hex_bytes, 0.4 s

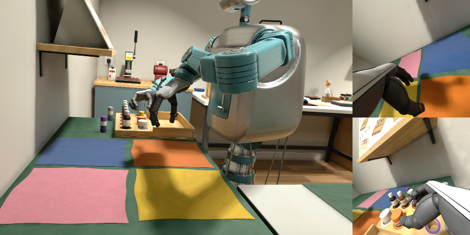R -131 235 1186, 20 41 -89, -98 0 -22, 40, tips 15 19 125, 21 74 126, 4 75 125. L -20 201 820, 0 100 0, 67 0 74, 60, tips 15 -10 124, 21 -85 125, 4 -84 125. Base. Camera 1131, 2 22 97, 100 -9 0

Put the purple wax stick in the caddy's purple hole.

8E680E7969B167973A90E80080080080180F800800800800800800800800800800607800800800800800800800800800800800800
